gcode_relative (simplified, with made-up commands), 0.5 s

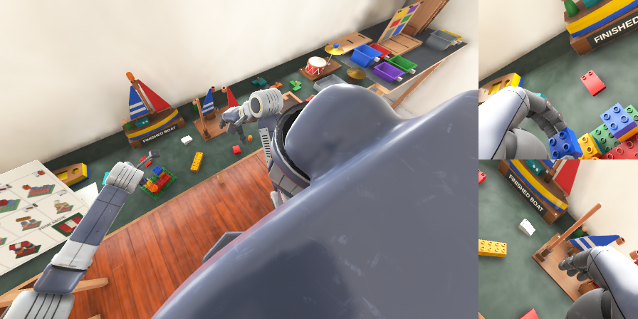R 379 -339 203, 0 0 -100, 100 0 0, 96, tips 15 -12 123, 21 106 124, 4 106 125, -13 107 122, -28 104 102. L 545 16 102, 3 0 -100, -99 -10 -3, 25, tips 15 -27 124, 23 -67 125, 5 -67 125, -10 -43 55, -22 -42 50. Base. Camera 78 -50 725, 34 -37 -87, -73 -68 0

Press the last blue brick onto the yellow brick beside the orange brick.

T1 G91 G1 X-0.1 Y0.0 Z0.1
T2 G91 G1 X4.4 Y-4.6 Z-8.3 A0.0 B-0.3 C1.8 S10.7
T2 M100 (thumb) -1.2 -0.6 -0.5
